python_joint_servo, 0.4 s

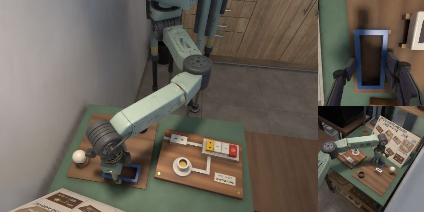R joints -50 96 88 72 85 93 47, 829 148 815, 0 0 -100, -94 -35 0, 59. Torso joints 581. Base. Camera 947 376 1476, -52 -30 -80, -49 87 -1
arm.servo_j([-0.874, 1.674, 1.544, 1.256, 1.478, 1.626, 0.822])
arm.gripper.move(0.059)
torso.move(0.581)
base.move(0.000, 0.000, 0.000)

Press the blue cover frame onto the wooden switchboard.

arm.servo_j([-0.904, 1.740, 1.496, 1.255, 1.428, 1.691, 0.842])
arm.gripper.move(0.050)
